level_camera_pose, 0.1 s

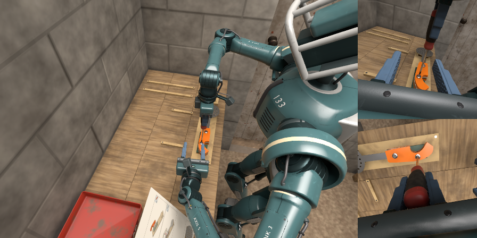R 113 664 584, 1 100 -1, -12 -1 -99, 29. L 65 691 469, 11 8 99, 99 0 -11, 56. Base. Camera 878, 1 75 66, 100 -1 0
R528666396501600499488499401029 L516673367511508599599500489056 B500500500

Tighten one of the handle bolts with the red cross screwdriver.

R528667396501600499488499401000
